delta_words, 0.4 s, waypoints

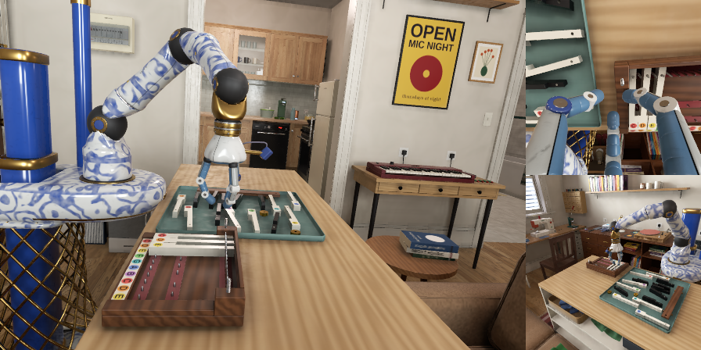R -73 231 754, -2 100 4, -46 3 -89, 30, tips 0 -24 147, 20 11 146, -20 11 146. Base. Camera 1209, 2 22 98, 100 -8 0

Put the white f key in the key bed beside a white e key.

R right 49 down 2 away 105 tipnear 3 cw 46 close 1i500500500m500500500 B500500500
